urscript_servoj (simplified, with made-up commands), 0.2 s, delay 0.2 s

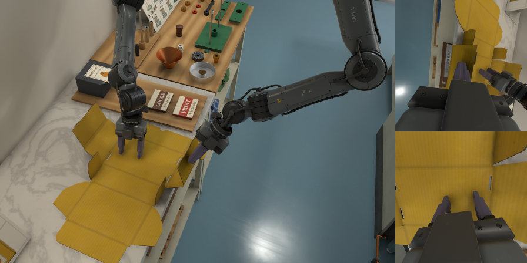R joints 26 17 -58 61 -27 -42 58, 487 -93 18, 29 12 -95, 39 -92 0, 56. L joints 32 46 -88 98 4 -34 113, 442 136 116, 57 -31 -76, 19 -85 49, 0. Torso joints 671. Base. Camera 1053 523 1078, -56 -35 -75, -57 82 5
right: servoj([0.4504, 0.2925, -1.0179, 1.0707, -0.4786, -0.7357, 1.0056])
right: rq_move(102)
left: servoj([0.5617, 0.7970, -1.5420, 1.7055, 0.0614, -0.5882, 1.9669])
left: rq_move(255)
set_torso([0.671])
set_base([0.000, 0.000, 0.0000])

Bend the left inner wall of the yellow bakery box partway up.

right: servoj([0.4475, 0.2814, -1.0325, 1.0454, -0.4563, -0.7215, 0.9964])
left: servoj([0.6137, 0.5783, -1.5285, 1.6226, -0.0516, -0.7881, 1.9966])
left: rq_move(254)
set_base([0.000, 0.000, 0.0003])
